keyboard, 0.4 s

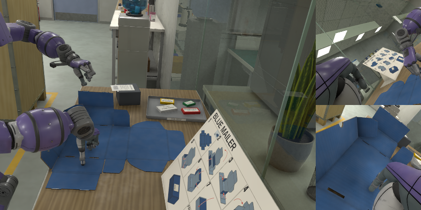R -209 619 864, 1 100 1, 6 -1 100, 51, tips 15 1 124, 14 90 126, 6 44 73, -10 40 65. L -264 470 1168, 51 76 -40, -47 64 61, 21, tips 17 -22 106, 17 -72 108, 6 -44 74, -10 -40 66. Base. Camera 636, 3 42 91, 100 -8 0

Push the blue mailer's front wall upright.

R> z2 L> a5 f2 s11 k2 q5 j2
